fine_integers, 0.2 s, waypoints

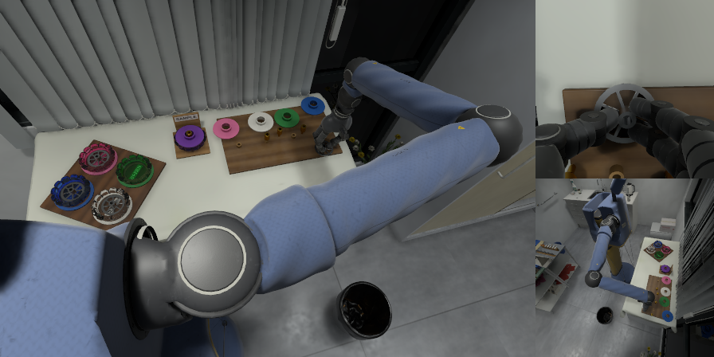R 640 -681 940, 0 7 -100, -4 100 7, 10, tips 0 -18 177, 15 14 178, -15 15 178. Base. Camera -48 -267 1908, 50 -14 -86, -16 -99 7
63965,-68077,93983,641,-31365,-1143,975,0,-1766,17663,1517,1446,17848,-1517,1473,17816,0,0,0

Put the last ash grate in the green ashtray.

63937,-68034,96080,641,-31367,-1143,0,0,-882,17314,1517,675,17567,-1517,788,17573,-2,2,0
